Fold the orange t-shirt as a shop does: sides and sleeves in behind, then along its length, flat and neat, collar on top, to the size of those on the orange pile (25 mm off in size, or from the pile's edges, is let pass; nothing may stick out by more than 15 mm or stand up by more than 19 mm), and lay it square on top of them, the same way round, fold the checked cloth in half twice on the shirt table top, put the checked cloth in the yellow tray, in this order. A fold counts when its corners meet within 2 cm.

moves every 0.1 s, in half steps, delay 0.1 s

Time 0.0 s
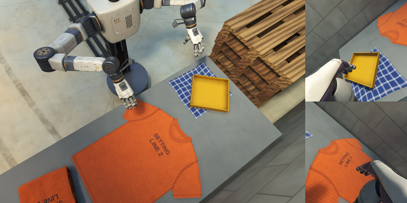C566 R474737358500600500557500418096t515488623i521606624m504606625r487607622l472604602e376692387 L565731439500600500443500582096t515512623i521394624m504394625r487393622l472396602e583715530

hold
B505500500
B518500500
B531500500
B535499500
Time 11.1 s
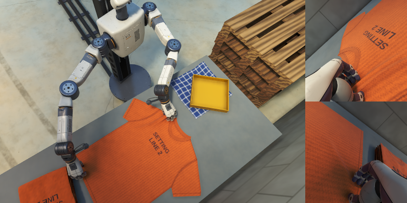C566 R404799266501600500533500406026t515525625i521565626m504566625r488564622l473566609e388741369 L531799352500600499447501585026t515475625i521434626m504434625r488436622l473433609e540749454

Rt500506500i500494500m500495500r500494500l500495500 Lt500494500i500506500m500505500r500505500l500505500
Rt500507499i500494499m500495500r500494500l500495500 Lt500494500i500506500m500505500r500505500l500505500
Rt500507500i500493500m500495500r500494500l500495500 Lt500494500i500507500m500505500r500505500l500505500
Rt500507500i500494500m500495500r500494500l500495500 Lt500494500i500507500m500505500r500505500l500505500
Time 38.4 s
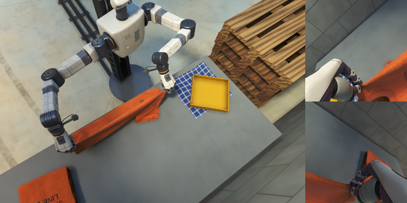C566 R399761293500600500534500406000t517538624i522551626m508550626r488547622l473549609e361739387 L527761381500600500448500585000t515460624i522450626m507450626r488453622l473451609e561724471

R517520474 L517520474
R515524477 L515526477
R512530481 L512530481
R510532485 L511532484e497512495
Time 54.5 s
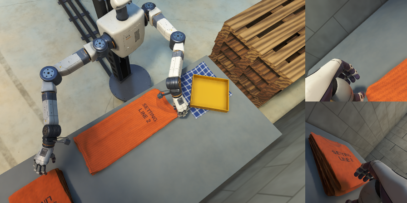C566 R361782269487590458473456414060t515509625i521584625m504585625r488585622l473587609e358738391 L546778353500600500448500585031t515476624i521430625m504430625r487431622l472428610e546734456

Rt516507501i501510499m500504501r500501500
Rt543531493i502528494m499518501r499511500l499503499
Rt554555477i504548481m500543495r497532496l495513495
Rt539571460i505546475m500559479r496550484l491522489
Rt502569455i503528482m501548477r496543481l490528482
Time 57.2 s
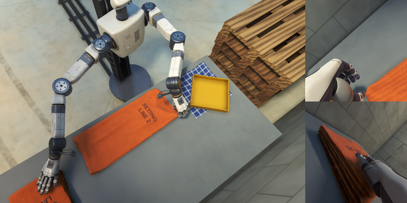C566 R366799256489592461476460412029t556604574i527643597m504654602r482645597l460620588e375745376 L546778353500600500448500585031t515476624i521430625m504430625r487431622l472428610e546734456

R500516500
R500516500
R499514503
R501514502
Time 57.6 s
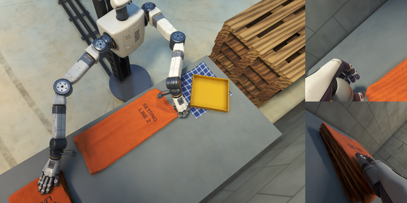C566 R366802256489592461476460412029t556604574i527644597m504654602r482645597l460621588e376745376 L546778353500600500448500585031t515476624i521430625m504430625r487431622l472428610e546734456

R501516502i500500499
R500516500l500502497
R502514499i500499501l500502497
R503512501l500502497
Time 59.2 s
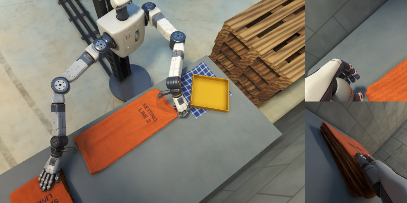C566 R365804260488591460476458412030t556604574i527645595m505655600r483646596l460623584e372744378 L546778353500600500448500585031t515476624i521430625m504430625r487431622l472428610e546734457

R494516522t499500500m499494506r499497504
R496516516i499496504m499494506
Rm499494506r499496504
Rr499494506
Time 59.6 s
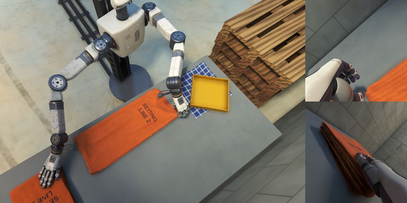C566 R364805263488591459476458412030t555604574i527645595m505655600r483646596l460623585e368743381 L546778353500600500448500585031t515476624i521430625m504430625r487431622l472428610e546734457

Rt499500501i498495506m499494507
Rt500500501m498493507r499496504
Rt499500501i498495506r499496504
R495514508t501500500
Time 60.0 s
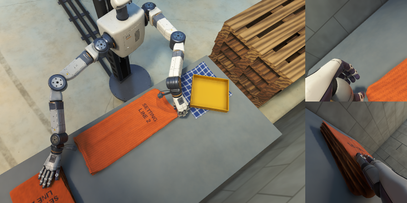C566 R364805263488591459477458413030t555604575i527644596m505654601r482645597l460623585e368742381 L546778353500600500448500585031t515476624i521430625m504430625r487431622l472428610e546734456

R492514514505500497500m499493507
R488514523505498497500m499493508
R483514531503496498500t501500500
R479514536503496498500m499492508
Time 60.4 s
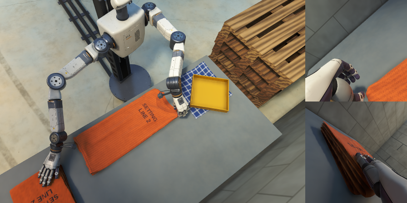C566 R363805266489591459478458412030t556604574i527644596m504654601r482645597l460623585e366741383 L547778353500600500448500585031t515476624i521430625m504430625r487431622l472428610e546734457

R476512542505494497500t501500500m499493508r499496504
R474512546505494497500r499496504
R474514546505492497500r499496504
R475514545505492497500i499496504r499496505
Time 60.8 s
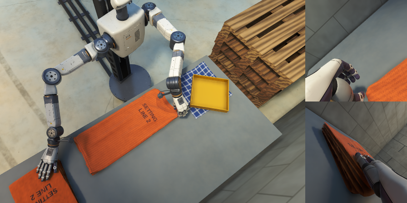C566 R358804274491590458483457411030t557604574i527643597m504653602r482644598l460623585e360737389 L546778353500600500448500585031t515476624i521430625m504430625r487431622l472428610e546734457

R475514545505492497500t499500500m499494506
R476514546506494499500i499496504r499496504
R475514545506494499500r499497503
R474514546505492497500
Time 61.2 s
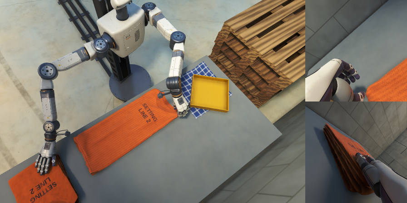C566 R354804282493591458488458410029t556604574i526643597m504653602r482644599l460623585e354735396 L546778353500600500448500585031t515476624i521430625m504430625r487431622l472428610e546734457

R474514546505492497500i499496503
R474512546505492497500r499498503
R474512546503492498500
R475512540503494498500i499497503r499497503
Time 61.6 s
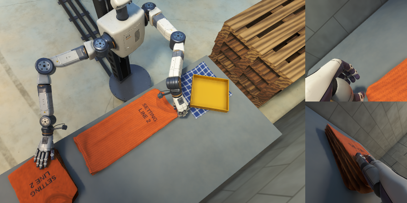C566 R350804290497591458494458410029t556604574i526643597m504653602r482645598l460623585e349734405 L546778353500600500448500585031t515476624i521430625m504430625r487431622l472428610e546734457

R478512534506494499500i500498503r499496504
R484512524506496499500
R488512519r499497502
Ri500495505
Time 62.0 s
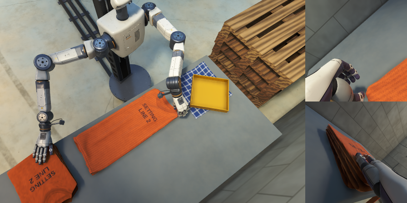C566 R347804296498591458498458409030t556604574i526643596m504654602r482645598l460623585e346735411 L546778353500600500448500585031t515476624i521430625m504430625r487431622l472428610e546734457

Ri500496505
Ri500496505r499498503
R497512502504500500500r499499502
Ri500496504m500494506r499498503
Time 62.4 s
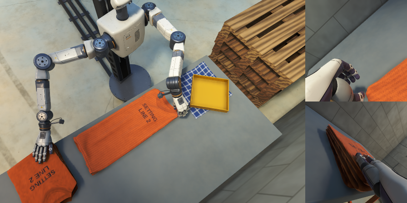C566 R346804297498591458498458409029t556604574i527643597m504653602r482645597l460623585e345735412 L546778353500600500448500585031t515476624i521430625m504430625r487431622l472428610e546734456

hold
R498506501
R501494502m500494506
R508478505506498499500
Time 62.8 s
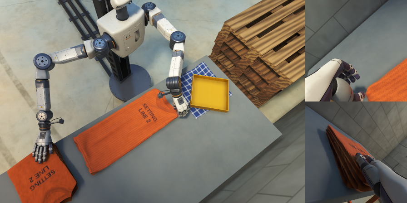C566 R346804297498591458498458409029t556604574i527642598m504653603r482644598l460623585e345735413 L546778353500600500448500585031t515476624i521430625m504430625r487431622l472428610e546734456

R516460511506494499500m500495505r500499501
R533446520504488500500i501500500m500496504r501501498
R551442531505478501500i500503497m500503497r501502498
R566448537508470502500i500504496m500506495r501502498
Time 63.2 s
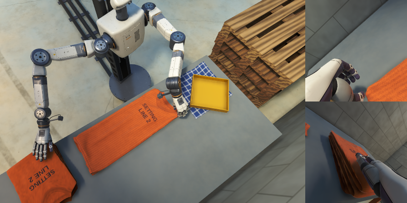C566 R350795300501592460503460408025t556604574i527640600m504647608r482643599l460623585e346724413 L546778353500600500448500585031t515476624i521430625m504430625r487431622l472428610e546734456

R570462540510464501500m500506494
R570474540510462501500
R570478540509462499500
R570478540507464500500
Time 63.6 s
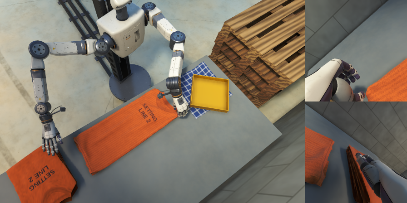C566 R365788309508594468526467410028t556604574i527643597m504651605r483645598l460623585e349711416 L546778353500600500448500585031t515476624i521430625m504430625r487431622l472428610e546734456

R570478540508464502500m500499500
R570480540510462501500m500503496
R569482538508464502500
R572486539508464502500e512478500
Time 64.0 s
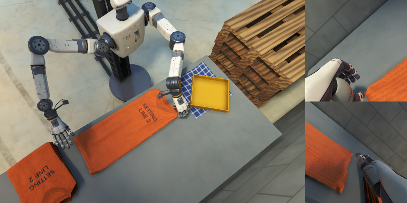C566 R379784317514596476549472418027t556604574i527643597m504649608r483645598l460623585e352703417 L546778353500600500448500585031t515476624i521430625m504430625r487431622l472428610e546734456

R570488540506462503500
R570492540506462503500
R569496538506464506500m500499500
R571500537504464507500m500503496
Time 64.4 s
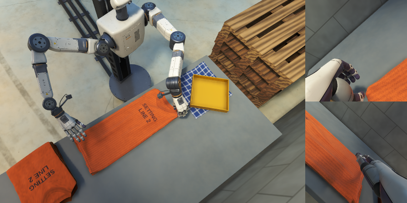C566 R394782326516597484570477432028t556604574i527643597m504650606r483645598l460623585e355699417 L546778353500600500448500585031t515476624i521430625m504430625r487431622l472428610e546734456

R571500537504464507500
R571502537503462505500
R570504540504462507500
R572504539502464508500
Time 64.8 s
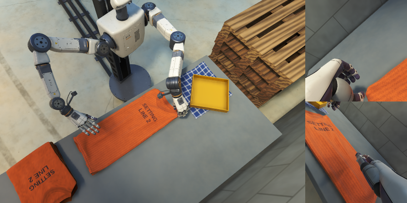C566 R408782334515598491586483452028t556604574i527643597m504650607r483645598l460623585e358696413 L546778353500600500448500585031t515476624i521430625m504430625r487431622l472428610e546734456

R571502537502464508500
R569502538503464505500
R568502536503464505500
R572504539502464508500
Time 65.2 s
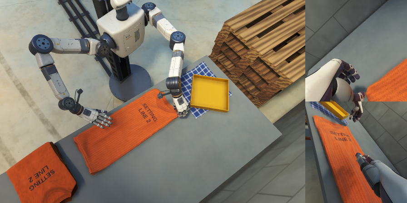C566 R422782342511599496596488476028t556604574i527643597m504650606r483645598l460623585e362693409 L546778353500600500448500585031t515476624i521430625m504430625r487431622l472428610e546734456

R571502537502464508500
R570502540504464507500e524502465
R569502538504464507500
R566504537503466505500
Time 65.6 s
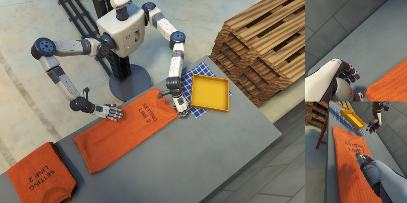C566 R437783350506600500600494501028t556604574i527643597m504650606r483645598l460623585e368692402 L546778353500600500448500585031t515476624i521430625m504430625r487431622l472428610e546734456

R559504533501470506500
R548502525502476503500
R535500519502482503500
R523500512501488502500
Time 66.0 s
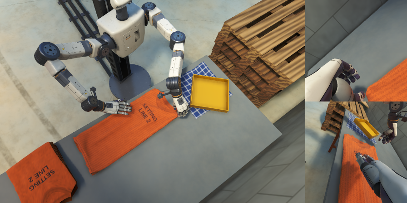C566 R448784357501600502598498521028t556604574i527643597m504650606r483645598l460623585e374692395 L546778353500600500448500585031t515476624i521430625m504430625r487431622l472428610e546734456

R510500506500494500500
R504500502
hold
hold
hold
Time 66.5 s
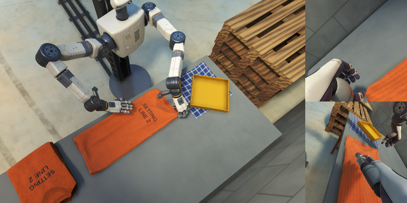C566 R450783358501600502597499525028t556604574i527643597m504650606r483645598l460623585e376693393 L546778353500600500448500585031t515476624i521430625m504430625r487431622l472428610e546734456

hold
hold
R502500499
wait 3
Rt501500501i500499501
Rt516486508i499493508m500499500r500499501
